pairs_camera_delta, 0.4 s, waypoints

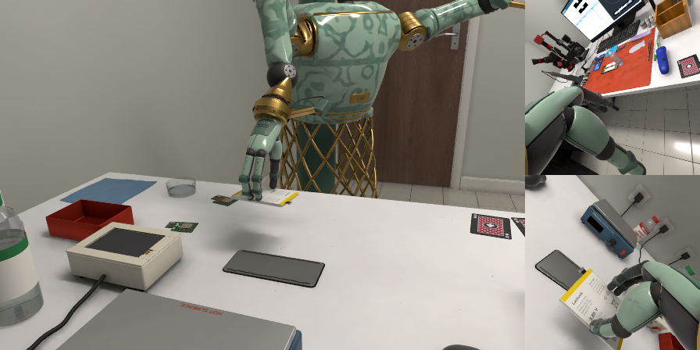R 4 22 686, 3 96 29, -49 27 -83, 48, tips 12 10 104, 18 69 105, 4 71 106. L 616 -236 860, 4 94 33, -40 -29 87, 81, tips 13 10 103, 18 -89 104, 3 -89 105. Camera 350, -5 -94 -33

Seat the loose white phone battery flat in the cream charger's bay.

R: position x=-141 y=+22 z=-38 rotation rx=-1.7 ry=-5.7 rz=-1.0 grip=-15 thumb thumb_x=+1 thumb_y=+17 thumb_z=-3 index index_x=+0 index_y=-9 index_z=-1 middle middle_x=+0 middle_y=-7 middle_z=-1 | L: position x=-1 y=+0 z=+0 rotation rx=+0.0 ry=+0.0 rz=-0.1
